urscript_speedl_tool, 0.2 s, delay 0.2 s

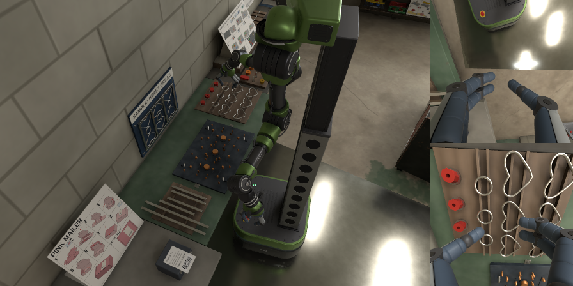R 31 1306 1564, 0 100 0, 96 0 -29, 53, tips 0 -36 133, 12 35 134, -12 35 134. L 112 1291 649, 0 100 0, 80 0 -59, 22, tips 0 20 146, 12 -19 147, -12 -19 147. Base. Camera 2211, -3 76 65, 100 4 0

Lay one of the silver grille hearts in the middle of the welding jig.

speedl(in_tool([0.000, 0.000, 0.000, 0.00, 0.00, 0.00]), a=5) # right
rq_move(148) # right
set_thumb([0.000, 0.000, 0.000]) # right
set_index([0.000, 0.000, 0.000]) # right
set_middle([0.000, 0.000, 0.000]) # right
speedl(in_tool([0.000, 0.000, 0.000, 0.00, 0.00, 0.00]), a=5) # left
rq_move(211) # left
set_thumb([0.000, 0.000, 0.000]) # left
set_index([0.000, 0.000, 0.000]) # left
set_middle([0.000, 0.000, 0.000]) # left
set_base([0.020, -0.024, -0.25])
